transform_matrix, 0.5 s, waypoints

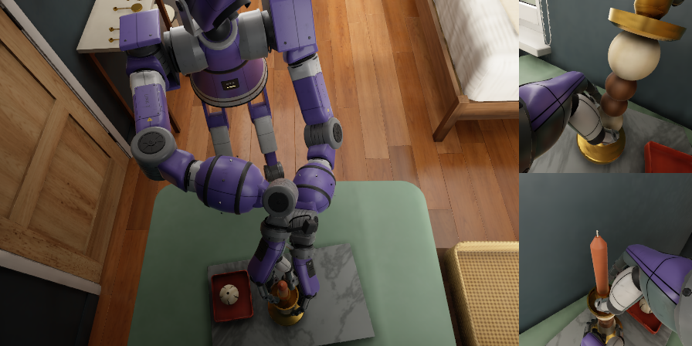R 691 18 1037, 51 25 -82, 45 -89 0, 16, tips 14 25 124, 15 68 125, 6 45 63, -10 43 56. L 691 25 863, 34 -63 -70, -88 -47 -1, 29, tips 16 -16 124, 16 -76 125, 6 -45 63, -10 -43 55. Base. Camera 813 16 1828, -48 1 -88, 19 98 -9
right matrix: 0.731 0.449 0.514 0.691 0.370 -0.894 0.254 0.018 0.573 0.004 -0.820 1.037; gripper: 0.016; thumb: 0.014 0.025 0.124; index: 0.015 0.068 0.125; middle: 0.006 0.045 0.063; ring: -0.010 0.043 0.056
left matrix: 0.325 -0.882 0.342 0.691 -0.621 -0.472 -0.625 0.025 0.713 -0.010 -0.701 0.863; gripper: 0.029; thumb: 0.016 -0.016 0.124; index: 0.016 -0.076 0.125; middle: 0.006 -0.045 0.063; ring: -0.010 -0.043 0.055
base: 0.000 0.000 0.000

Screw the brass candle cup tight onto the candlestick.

right matrix: 0.159 0.982 0.105 0.691 0.806 -0.191 0.560 0.017 0.570 -0.004 -0.822 1.035; gripper: 0.014; thumb: 0.015 0.028 0.124; index: 0.015 0.067 0.125; middle: 0.006 0.043 0.075; ring: -0.010 0.040 0.066
left matrix: 0.334 -0.881 0.336 0.690 -0.625 -0.473 -0.621 0.025 0.706 -0.002 -0.708 0.856; gripper: 0.014; thumb: 0.014 -0.043 0.118; index: 0.018 -0.050 0.119; ring: -0.010 -0.042 0.056
